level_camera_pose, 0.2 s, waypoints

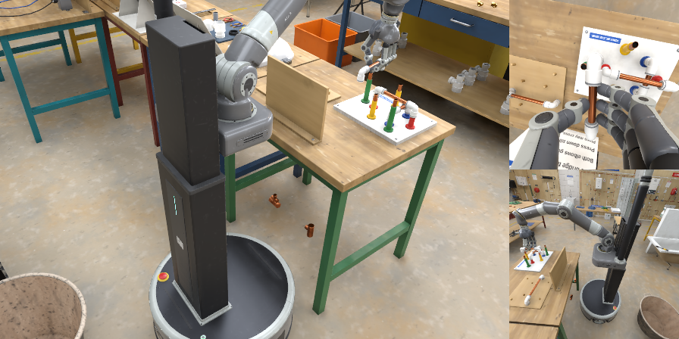R 482 712 1597, -9 99 9, 70 13 -70, 9, tips 0 -20 176, 30 13 178, 0 13 178, -30 16 178. Base. Camera 936, 1 62 79, 100 -2 0
R621678649491599509570513430009t500500500i500500500m500500500r500500500 B500500500

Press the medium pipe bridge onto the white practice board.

R631679646493599511561512422000t500516494i500491497m500491497r500490497
